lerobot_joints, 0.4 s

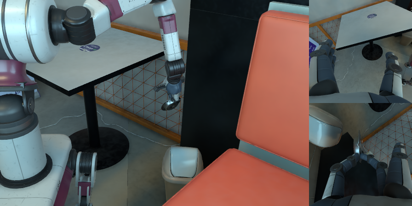R joints 140 46 -36 106 -67 39 -9, 428 -590 641, 46 -2 -89, 81 43 41, 0, tips 0 -10 145, 23 87 142, 0 6 146, -23 87 142. L joints 153 22 -62 112 -98 105 89, 496 454 942, 64 -66 -38, -76 -58 -28, 126, tips 0 76 145, 23 -74 147, 0 -74 147, -23 -74 147. Torso joints 94. Camera -817 -440 1334, 86 -5 -50, -5 -100 1
{"right_j1.pos": 139.5, "right_j2.pos": 45.9, "right_j3.pos": -36.2, "right_j4.pos": 106.4, "right_j5.pos": -66.9, "right_j6.pos": 39.2, "right_j7.pos": -9.2, "right_grip.pos": 0, "right_thumb_x.pos": 0.0, "right_thumb_y.pos": -9.5, "right_thumb_z.pos": 144.6, "right_index_x.pos": 23.0, "right_index_y.pos": 86.7, "right_index_z.pos": 141.6, "right_middle_x.pos": 0.0, "right_middle_y.pos": 5.9, "right_middle_z.pos": 145.5, "right_ring_x.pos": -23.0, "right_ring_y.pos": 86.7, "right_ring_z.pos": 141.6, "left_j1.pos": 152.9, "left_j2.pos": 21.6, "left_j3.pos": -61.8, "left_j4.pos": 112.2, "left_j5.pos": -97.5, "left_j6.pos": 104.9, "left_j7.pos": 89.0, "left_grip.pos": 100, "left_thumb_x.pos": 0.0, "left_thumb_y.pos": 75.8, "left_thumb_z.pos": 144.9, "left_index_x.pos": 23.0, "left_index_y.pos": -74.1, "left_index_z.pos": 146.5, "left_middle_x.pos": 0.0, "left_middle_y.pos": -74.1, "left_middle_z.pos": 146.5, "left_ring_x.pos": -23.0, "left_ring_y.pos": -74.1, "left_ring_z.pos": 146.5, "t1.pos": 94.2}

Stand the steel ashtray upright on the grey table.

{"right_j1.pos": 151.6, "right_j2.pos": 42.7, "right_j3.pos": -48.1, "right_j4.pos": 108.1, "right_j5.pos": -94.9, "right_j6.pos": 53.0, "right_j7.pos": 9.8, "right_grip.pos": 0, "right_thumb_x.pos": 0.0, "right_thumb_y.pos": -2.8, "right_thumb_z.pos": 142.1, "right_index_x.pos": 23.0, "right_index_y.pos": 89.5, "right_index_z.pos": 139.6, "right_middle_x.pos": 0.0, "right_middle_y.pos": -7.1, "right_middle_z.pos": 138.5, "right_ring_x.pos": -23.0, "right_ring_y.pos": 89.5, "right_ring_z.pos": 139.6, "left_j1.pos": 152.9, "left_j2.pos": 21.5, "left_j3.pos": -61.8, "left_j4.pos": 112.2, "left_j5.pos": -97.5, "left_j6.pos": 104.9, "left_j7.pos": 89.0, "left_grip.pos": 100, "left_thumb_x.pos": 0.0, "left_thumb_y.pos": 75.8, "left_thumb_z.pos": 144.9, "left_index_x.pos": 23.0, "left_index_y.pos": -74.1, "left_index_z.pos": 146.5, "left_middle_x.pos": 0.0, "left_middle_y.pos": -74.1, "left_middle_z.pos": 146.5, "left_ring_x.pos": -23.0, "left_ring_y.pos": -74.1, "left_ring_z.pos": 146.5, "t1.pos": 94.2}
